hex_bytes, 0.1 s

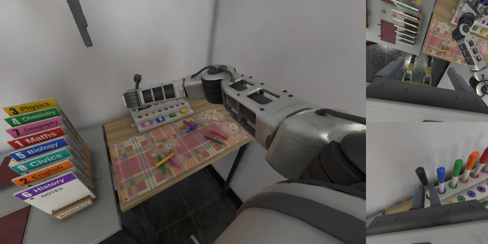R -216 346 584, -22 50 84, 97 0 26, 13. L -220 40 241, 0 100 0, 81 0 58, 110. Base. Head -36 40. Camera 460, 0 64 77, 100 0 0

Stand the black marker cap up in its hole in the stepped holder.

7C5800821800800800E90800800800800800800000800800800800800
